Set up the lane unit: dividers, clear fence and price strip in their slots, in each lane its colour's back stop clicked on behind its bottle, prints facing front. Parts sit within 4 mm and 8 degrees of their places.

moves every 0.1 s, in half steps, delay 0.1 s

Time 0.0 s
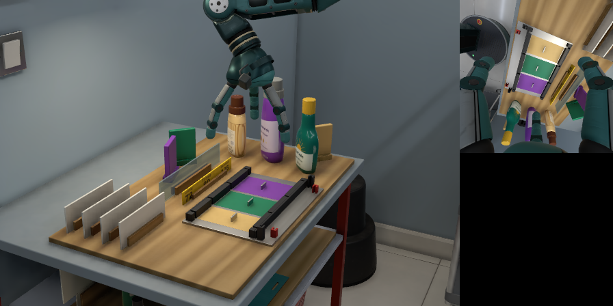C522 R512609553500600500422500562148t500416653i573542653m427542653e560532557

hold
R503506512500506500500t500506500i495497500m505497500
R507516532501516497500t500512500i490494500m510494500
R513530559500530496500t500511500i490494500m510494500
R520542580500542496500t500509500i491495500m509495500
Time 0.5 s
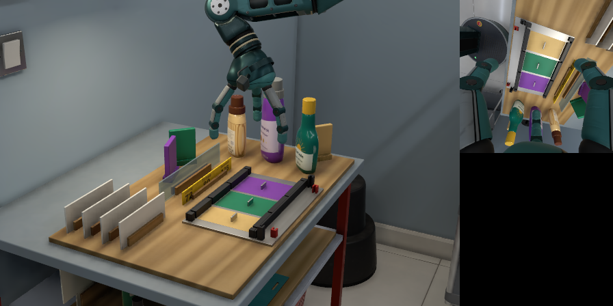C522 R513611558502600500427501569134t500425653i565538653m435538653e561533559

R524550596500552496500t500506500i491495500m509495500
R527554603501558497500t500505500i491495500m509495500
R524550596502556499500t500505500i491495500m509495500
R520542580502548499500t500507500i491495500m509495500
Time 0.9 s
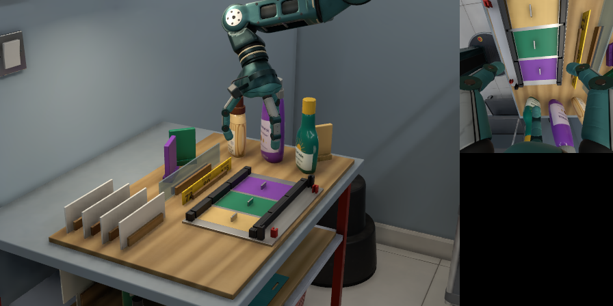C522 R518622579505600499461502592112t500433653i555532653m445532653e565539573

R514532561501538502500t500508500i490495500m509495500
R511522543501526502500t500508500i490494500m510494500
R506512526501516502500t500508500i490494500m510494500
R502506510t500508500i490494500m510494500
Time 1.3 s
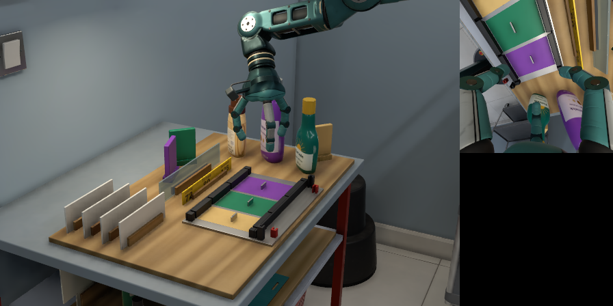C522 R522629591504600499486502599090t500442653i544525653m456525653e570544583

Rt500508500i490494500m510494500
Rt500508500i489494500m511494500
Rt500511500i489494500m511494500
Rt500512500i490494500m510494500
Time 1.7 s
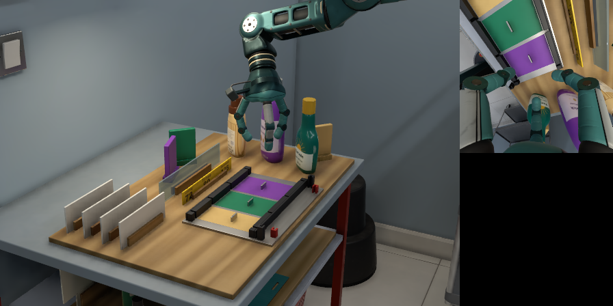C522 R522629592504600499487502599064t500452653i532518653m468518653e571544584

Rt500513500i495497500m505497500
Rt500513499i497498499m504498499
Rt500506498i492495497m509495497 B500500505
Rt500520492i473485486m527485486 B500500513
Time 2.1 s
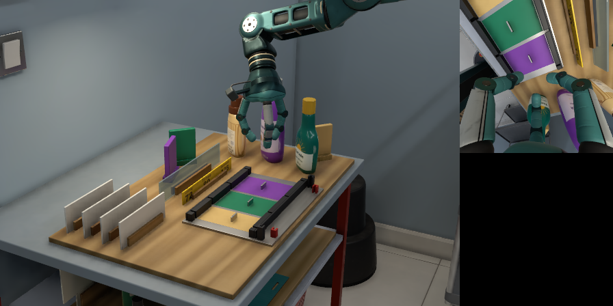C522 R522629592504600499487502599042t500468653i524514653m476514653e571544583

Rt500504500i500500501m499500500 B500500522
Rt500511498i491495496m509495496 B499500530
Rt500494504i515508506m485508506 B499500538
R501500496 B499500546
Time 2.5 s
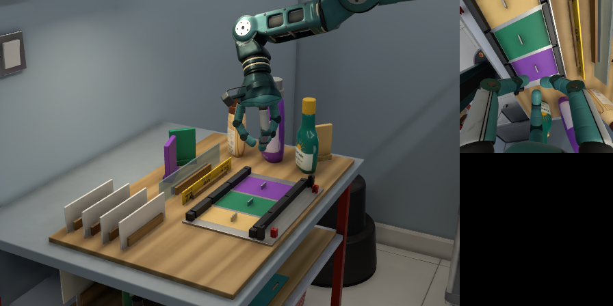C522 R518629581504600499480502598017t500479650i513507649m487508648e568544578

B500500553
Rm495503502 B499500558
B499500563
B499500568
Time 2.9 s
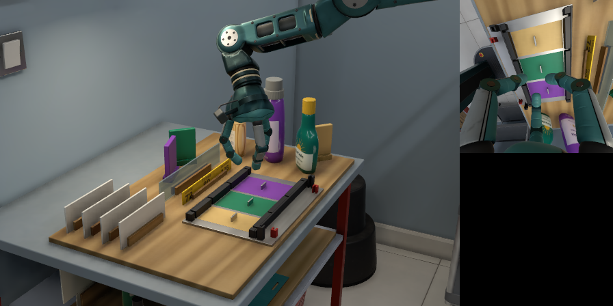C522 R512629556504600499463502593037t500473652i523513652m477514652e562543562

R500498498 B499500574
B499500576
B499500579
B499500581
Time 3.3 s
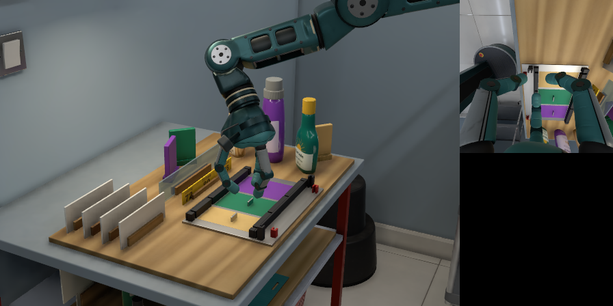C522 R511629522504600500444502582038t500473652i523514652m476514653e559543540

B499500581
B499500581
B499500580
B499500578
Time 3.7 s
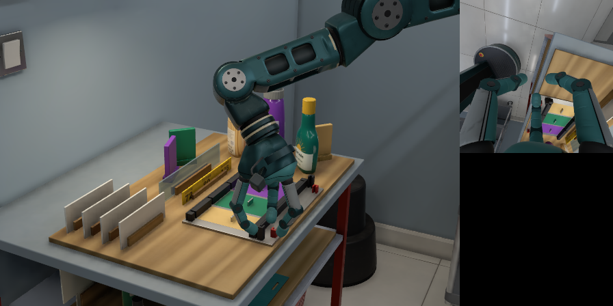C522 R519629485504600501425502566038t500473652i523514652m476514653e561543514

B499500575
B498500571
B499500566
B499500561
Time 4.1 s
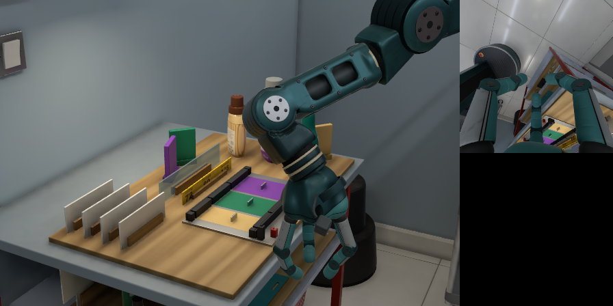C522 R534629454503600502412502547038t500473652i523514652m476514653e568543491

B499500556
R499500502 B499500549
B500500542
R499500502 B500500533
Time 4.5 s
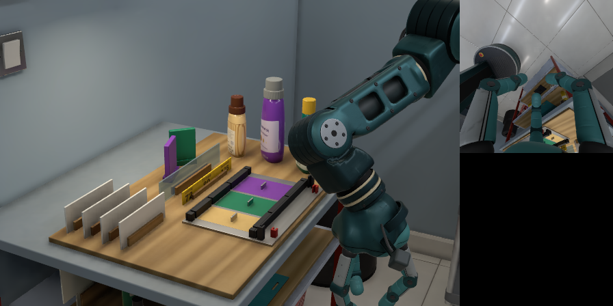C522 R549629434503600503405502532038t500473652i523514652m476514653e577543476

B499500526
R497500503 B499500518
B500500509
B503500499
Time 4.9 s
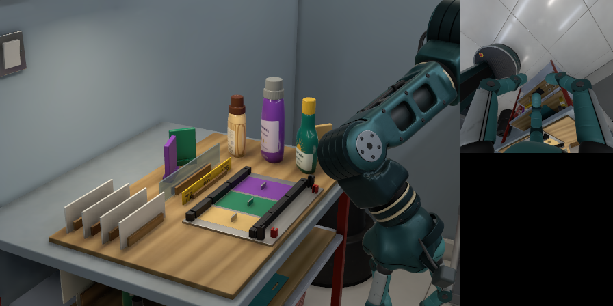C522 R557629427503600503403502525038t500473652i523514652m476514653e583543469

R499500501 B513500486
B526499470
R490504499 B538498455
B548498445
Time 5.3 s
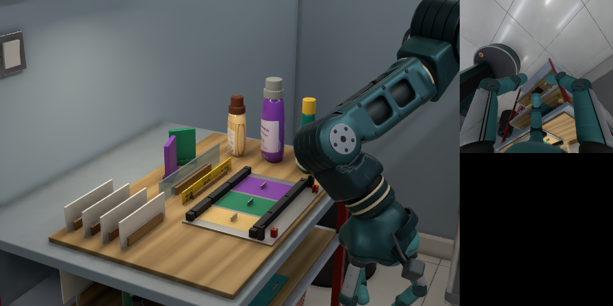C522 R545628430502600503405501531038t500473652i523514652m476514653e575543470

R490506502 B557497439
B561496433
B561496432
B558496436
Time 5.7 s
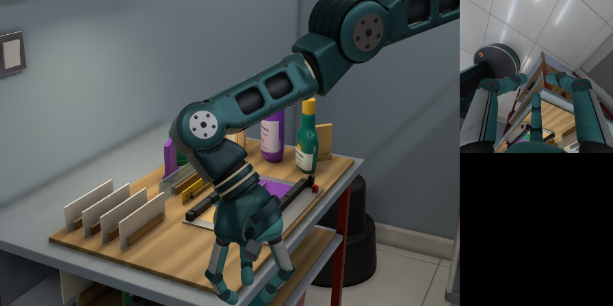C522 R502629445503600502413502549038t500473652i524514652m476514653e543543477

B553497441
B546498450
B535498463
B521499476
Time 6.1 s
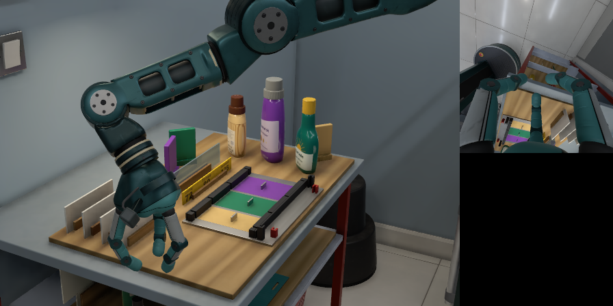C522 R469629465504600501422502563038t500473652i524514652m476514653e513543491

R508496496 B508499491
hold
hold
hold
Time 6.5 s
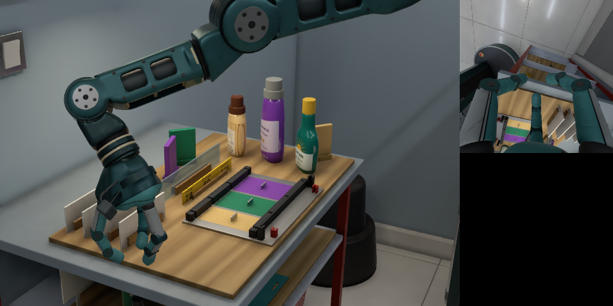C522 R465629468504600501424502565038t500473652i524514652m476514653e507544494

hold
hold
B500500500 E493500
E471500
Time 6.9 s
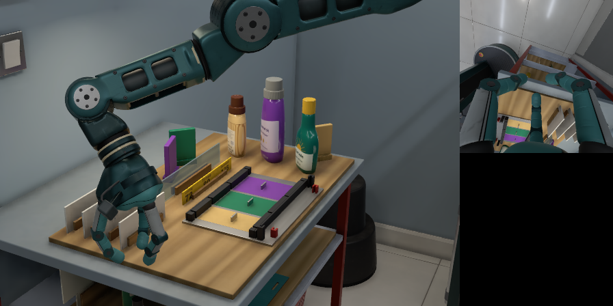C522 R464629468504600501424502565038t500473652i524514652m476514653e507543494

E440500
E407500
E380500
E363500
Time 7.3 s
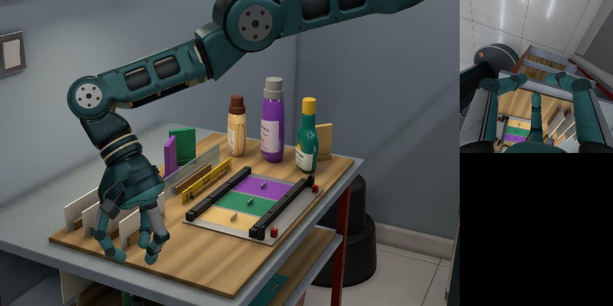C522 R465629468503600501424502565038t500473652i524514652m476514653e507543494

E359500
E368500
E389500
E422500
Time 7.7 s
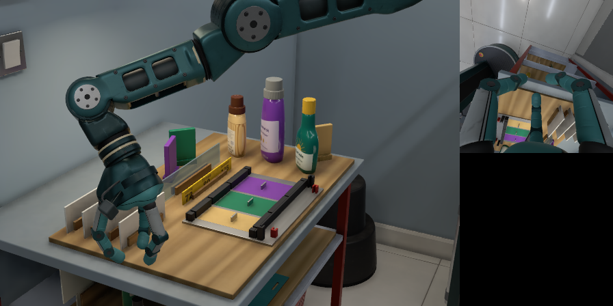C522 R465629468504600501424502565038t500473652i524514652m476514653e507543494

hold
hold
hold
hold
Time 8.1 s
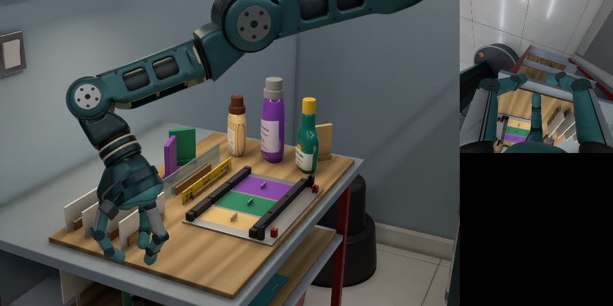C522 R465629468504600501424502565038t500473652i524514652m476514653e507543494

hold
hold
hold
R495502521501506499500
R488504546503514497500
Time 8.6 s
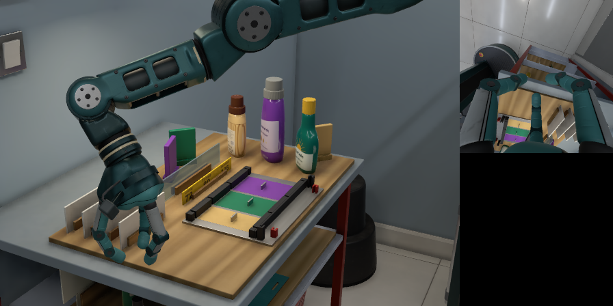C522 R465629468504600501424502565038t500473652i524514652m476514653e507543494

R483504573502522496500
R479504592502528496500
R477504611503534497500
R479504611504534499500
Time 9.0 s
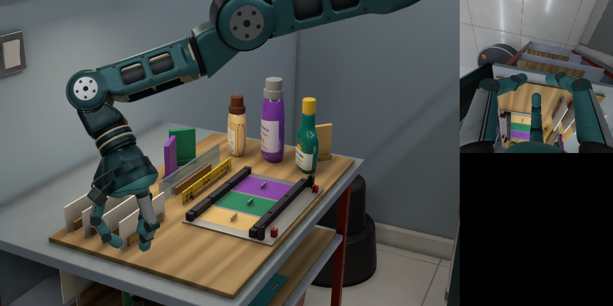C522 R461630482507600502435503576038t500473652i524514652m476514653e505545504

R487500569503522500500
R496500522
hold
hold
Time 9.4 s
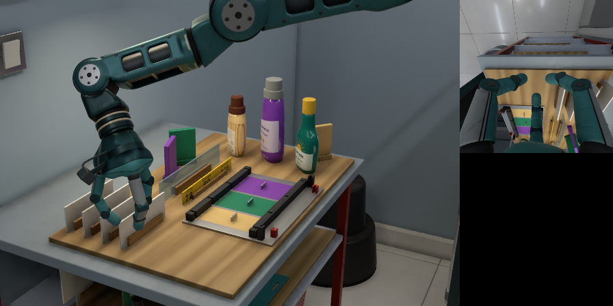C522 R458630498508600502449502586038t500473652i524514652m476514653e504544514

hold
hold
hold
R498500504500502500500
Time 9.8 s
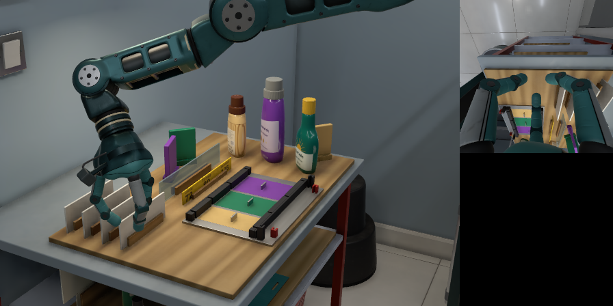C522 R458630498508600503449501586038t500473652i524514652m476514653e504544513

R495504513500506500500
R492508527500510500500
R487510542500516503500
R486512559498520504500e514538536
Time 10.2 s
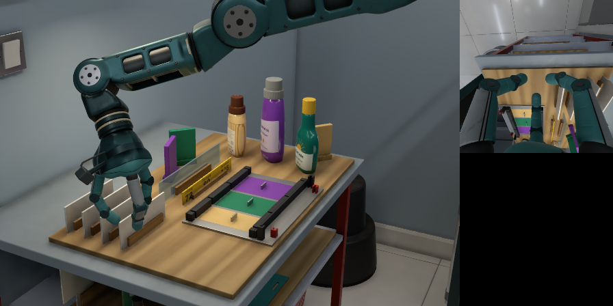C522 R457631501508600503452501588038t500473652i524514652m476514653e505548515

R488512570498524504500e522554542
R494514576500526503500e529558544
R499512576501526504500e532560544
R508512577500526506500e539562543
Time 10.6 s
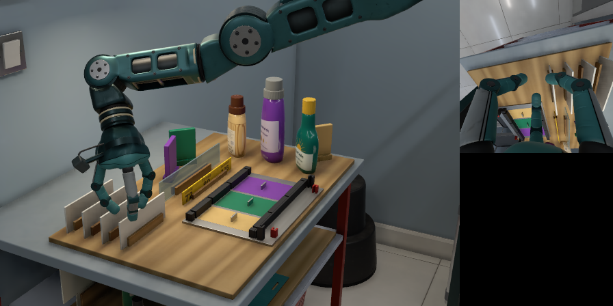C522 R455634515505600501469501595038t500473652i524514652m476514653e509558525

R514508574500526506500e542556540
R520506569501524504500e538552536
R521504559500520503500
R521504546500516503500
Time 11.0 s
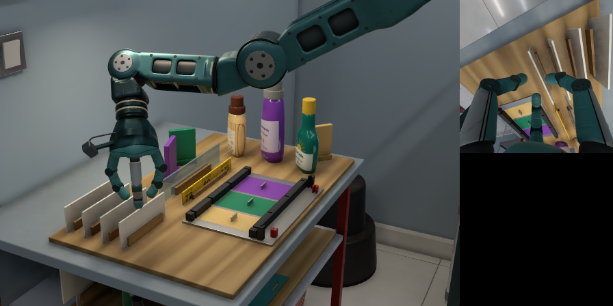C522 R458636532502600500488500599038t500473652i524514652m476514653e518570533

R516502532501512501500
R509500519501508501500
R504500507
hold
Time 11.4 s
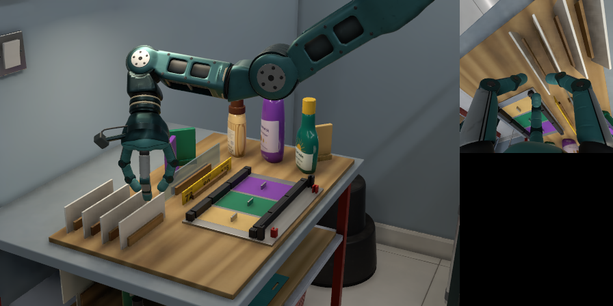C522 R461636540500600500497500600038t500473652i524514652m476514653e523576537

hold
R499514499t500501500i499500500m502499500
R497530500t500505500i496498500m504497500
R499538501
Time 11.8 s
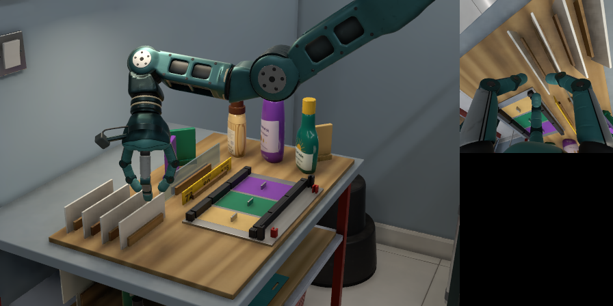C522 R461637540500600500498500600038t500473652i523514652m476514653e523576537

R499538501t500505500m505497500
R500532500t500505500i496498500m505497500
R500520500t500505500m505497500
R500508500t500505500i496498500m505497500
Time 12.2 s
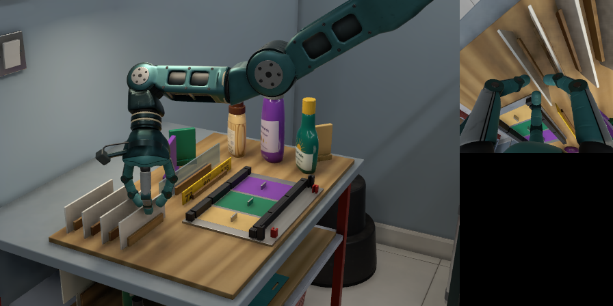C522 R461645540500600500498500600026t500479652i520511652m482511653e522574537

Rt500505500i496498500m505497500
Rt500505500i496498500m505497500
Rt500505500i496498500m505497500
Rt500505500i496498500m505497500
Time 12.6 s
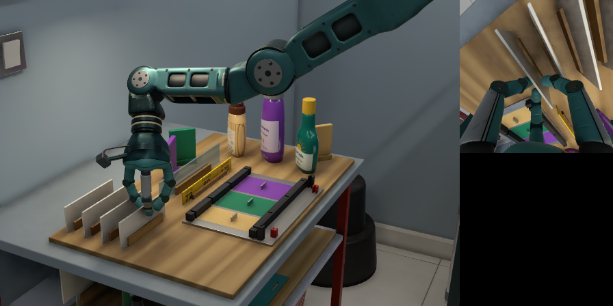C522 R461646540500600500498500600014t500486652i515509652m487507653e522574537

Rt500505500i496498500m505497499
Rt500505500i496498500m505497499
Rt500505500i499500500m505497500
Rt500504498i495497497m505497497
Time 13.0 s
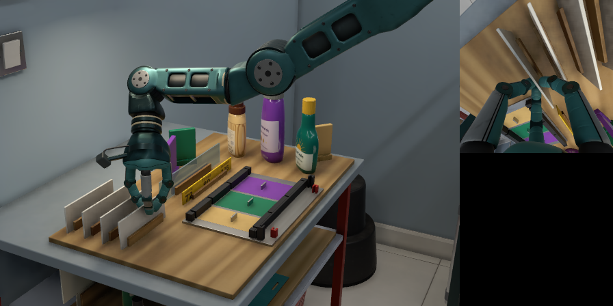C522 R461646540500600500498500600005t500491653i512507653m492505653e522574537

Rt500510493i486492491m514492490
Rt500517488i478487484m522488482
Rt500518489i477486484m523487482
R500496500t500514492i481489488m518489487
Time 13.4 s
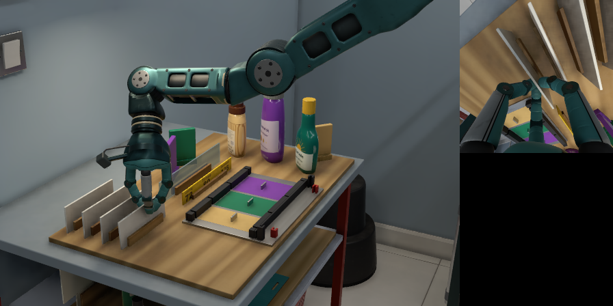C522 R461646540500600500498500600001t500493651i511506651m494503652e522574537

R500482500t500511493i484491490m515491489
R500468500
R501458499
R507458499501506499500
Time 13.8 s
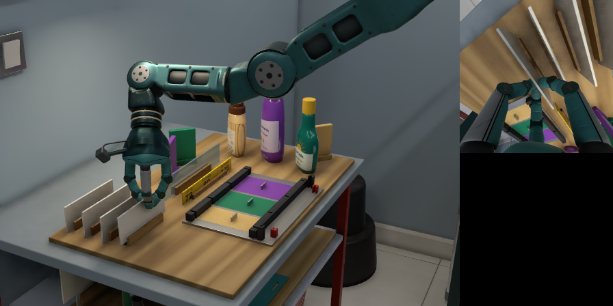C522 R461643540500600500498500600000t500493651i510506651m494503652e523575537

R520464498507518496500
R533472497512528495500
R545478496514542495500t500512493i483490489m516491488
R554480494514554498500t500514492i481489488m519489487
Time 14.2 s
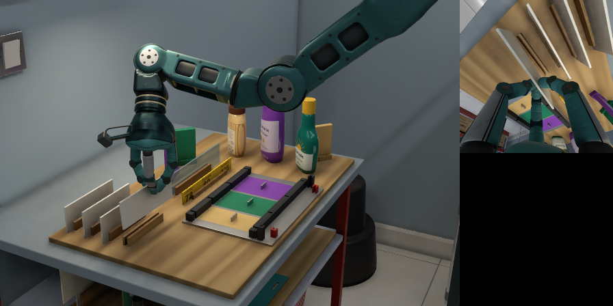C522 R465635540502600505510495599000t500493651i510506651m494503651e528582535

R560484494513562499500t500516490i479488485m521488484
R560488494511566501500t500517490i478487485
R561490493508570503500m522488483
R561492493505574506500
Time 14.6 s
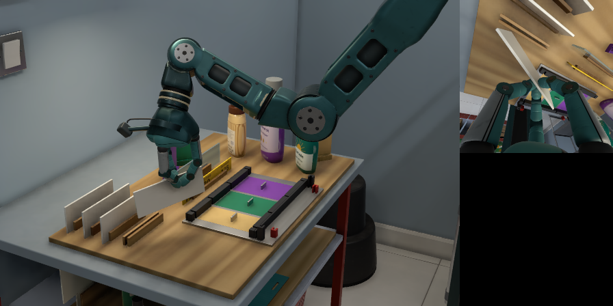C522 R478631539507599513552485584000t500493651i510506651m495503651e542595529

R563494494502574509500
R563498494500574508500
R560504491497570511500
R553510492497562511500
